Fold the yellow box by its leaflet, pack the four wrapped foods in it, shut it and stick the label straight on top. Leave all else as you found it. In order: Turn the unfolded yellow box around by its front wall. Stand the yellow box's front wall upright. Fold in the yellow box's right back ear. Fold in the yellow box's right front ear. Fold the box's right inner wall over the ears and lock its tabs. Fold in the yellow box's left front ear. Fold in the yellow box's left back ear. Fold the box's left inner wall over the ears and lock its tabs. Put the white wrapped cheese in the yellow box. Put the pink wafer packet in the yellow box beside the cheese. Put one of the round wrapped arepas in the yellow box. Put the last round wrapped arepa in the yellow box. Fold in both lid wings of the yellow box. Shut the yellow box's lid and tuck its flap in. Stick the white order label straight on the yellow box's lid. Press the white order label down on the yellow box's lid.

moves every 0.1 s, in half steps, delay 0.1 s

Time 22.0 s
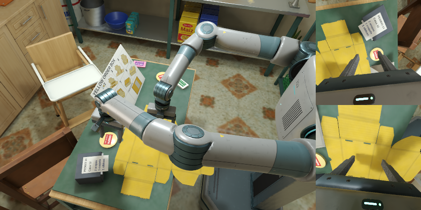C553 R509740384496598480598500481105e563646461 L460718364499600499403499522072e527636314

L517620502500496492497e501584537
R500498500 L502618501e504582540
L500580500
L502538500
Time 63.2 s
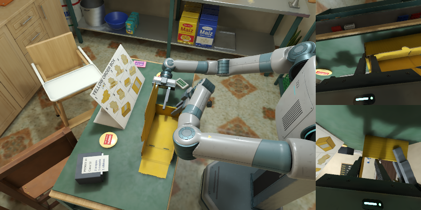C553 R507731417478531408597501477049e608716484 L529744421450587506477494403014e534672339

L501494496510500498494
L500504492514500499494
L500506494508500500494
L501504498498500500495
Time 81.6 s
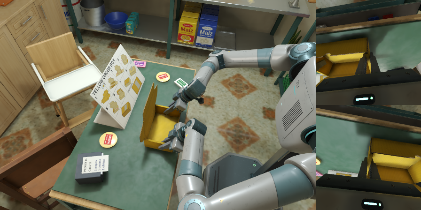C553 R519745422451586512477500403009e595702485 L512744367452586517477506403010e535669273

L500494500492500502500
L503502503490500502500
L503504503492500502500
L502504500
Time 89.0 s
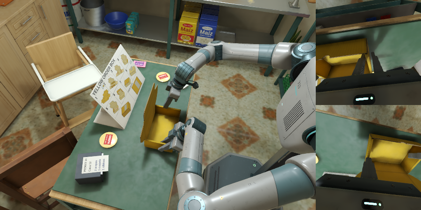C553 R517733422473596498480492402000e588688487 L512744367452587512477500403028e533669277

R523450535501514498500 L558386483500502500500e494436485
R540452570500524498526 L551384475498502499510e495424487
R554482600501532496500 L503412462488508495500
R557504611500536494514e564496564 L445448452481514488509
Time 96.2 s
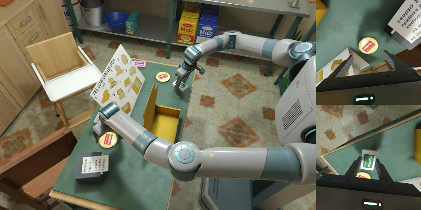C553 R539739463487598512433500426055e612687509 L443734380476594524430500428118e528660312

R460464368500476500500e397470442
R458464368500476500500e396454440
R460464368500476500500e399462428
R458468368498474500500e403466419
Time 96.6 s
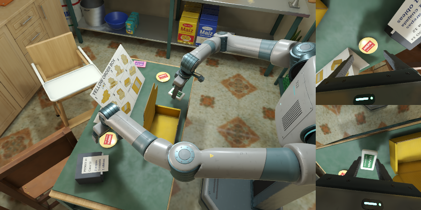C553 R532733440486598511444501417055e594681498 L444734380476594524430500428118e528660312

R458474366498474500500e409462418
R456480367498474500500e412462411
R458486366500476500500
R457492364500476500500
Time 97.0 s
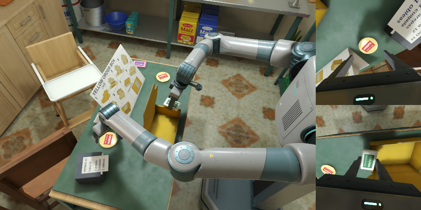C553 R524729417485598508458501409055e579675483 L444734380476594524430500428118e528660312

R457498364500476500500
R456504367499474502500
R459516372499476502500
R467540401499480502500e468514413
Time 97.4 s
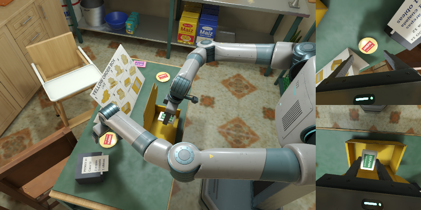C553 R516730394484598506471501404055e568675464 L443734380476594524430500428118e528660312

R477564432
R484580469499494502500
R491582490
R498570500
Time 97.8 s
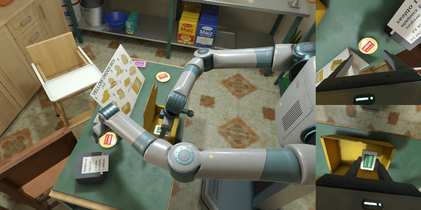C553 R513742385483598505477501403055e567680456 L443734380476594524430500428118e528660312

R501554504
R502532501500500500500
R502514501
hold
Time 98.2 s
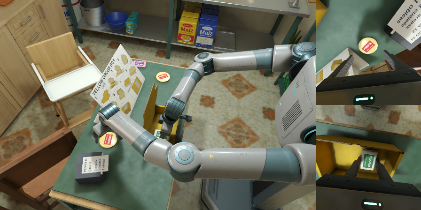C553 R512750386483598504477500403055e568685455 L443734380476594524430500428118e528660312

hold
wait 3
R503498503
hold
hold
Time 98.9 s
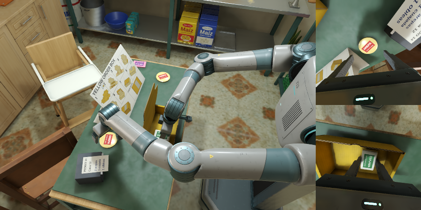C553 R513750386483598505477500403055e568685456 L443734380476594524430500428118e528660312

hold
R502498501
hold
R502498501500500500511
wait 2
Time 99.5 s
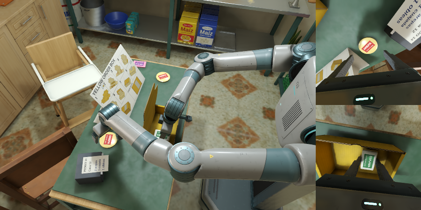C553 R513750386483598504477500403066e568685456 L443734380476594524430500428118e528660312

hold
R502490500
R504452499
R507412502e486452510
R508392525498498500500
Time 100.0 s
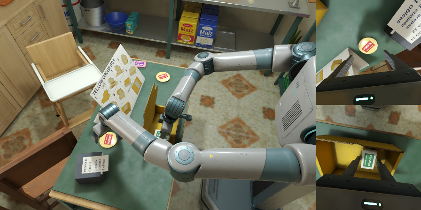C553 R513744386483598504477500403066e567682456 L443734380476594524430500428118e528660312

R507400554
R506430589496496499500
R504458614493496498500
R506480630493494498500
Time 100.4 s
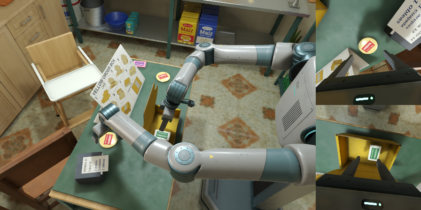C553 R514730398483599502479498402066e570674469 L443734380476594524430500428118e528660312

R507490634494494500503
R507496634494496501500e566492605
R507500634495496503500
R507504632495496505500
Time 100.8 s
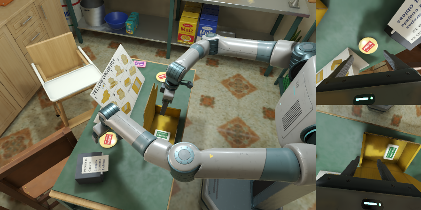C553 R514730422482598498481494402069e581673487 L444734380476594524430500428118e528660312

R507508632495496505500
R501510634496496507500
R493512634496498509500
R479512631497498511500
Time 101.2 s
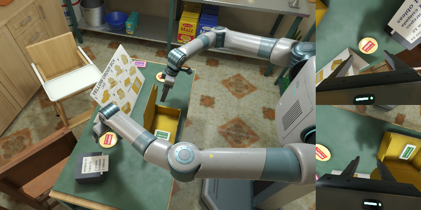C553 R514731445479598494484491402069e595674502 L444734380476594524430500428118e528660312

R464508629499498511503
R451504626501498512500e532490527
R442500622501498512500
R437498619503500514500
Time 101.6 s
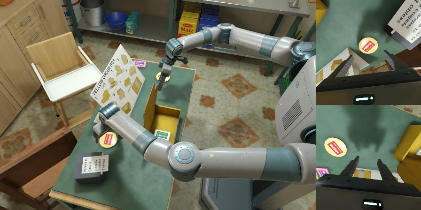C553 R507733467473596493486489402072e602672508 L444734380476594524430500428118e528660312

R436498621504500516500
R436498621506500517500
R436498623506500517500
R438498621508500516500
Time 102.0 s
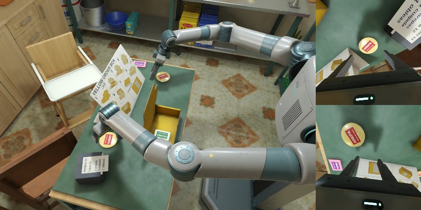C553 R495733488465593494488489401072e603672509 L444734380476594524430500428118e528660312

R438496621510502516500
R438496623512502515500
R441496624515502517503e463492476
R441498624517502516500
